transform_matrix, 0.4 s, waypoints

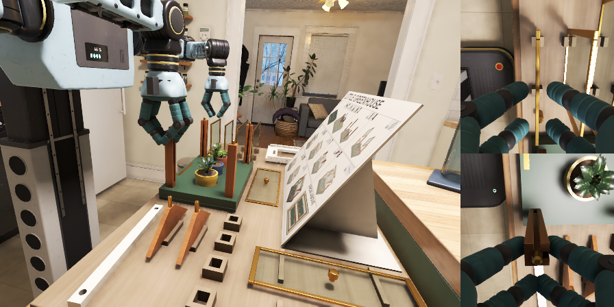R 356 -136 162, 3 0 -100, 100 -1 3, 11, tips 18 -14 129, 19 13 130, -19 5 127, -19 -5 127. L 344 286 159, 3 0 -100, 100 0 3, 14, tips 19 15 131, 19 -15 131, -19 -15 131, -19 15 131. Base. Camera 591 -596 295, -19 93 -30, 97 22 7
right matrix: 0.007 0.999 0.033 0.356 1.000 -0.007 -0.002 -0.136 -0.002 0.033 -0.999 0.162; gripper: 0.011; thumb: 0.018 -0.014 0.129; index: 0.019 0.013 0.130; middle: -0.019 0.005 0.127; ring: -0.019 -0.005 0.127
left matrix: 0.003 0.999 0.033 0.344 1.000 -0.003 -0.003 0.286 -0.003 0.033 -0.999 0.159; gripper: 0.014; thumb: 0.019 0.015 0.131; index: 0.019 -0.015 0.131; middle: -0.019 -0.015 0.131; ring: -0.019 0.015 0.131
base: 0.000 0.000 0.000

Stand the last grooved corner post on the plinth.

right matrix: 0.007 1.000 0.022 0.357 1.000 -0.007 0.006 -0.137 0.006 0.022 -1.000 0.150; gripper: 0.000; thumb: 0.018 0.006 0.119; index: 0.019 -0.019 0.111; middle: -0.019 -0.018 0.112; ring: -0.019 0.018 0.112
left matrix: 0.003 0.999 0.033 0.344 1.000 -0.003 -0.004 0.286 -0.004 0.033 -0.999 0.159; gripper: 0.015; thumb: 0.019 0.015 0.132; ring: -0.019 0.016 0.131
